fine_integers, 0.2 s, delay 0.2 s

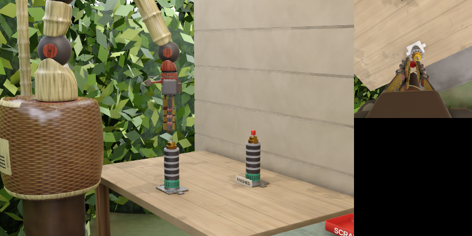R 382 -257 252, 0 1 -100, -44 -90 -1, 16. Base. Camera -653 -1913 581, 54 83 -15, 84 -54 -1
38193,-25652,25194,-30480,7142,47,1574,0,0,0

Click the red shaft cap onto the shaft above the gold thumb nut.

38944,-27989,25478,-30555,7155,39,943,3,3,-2
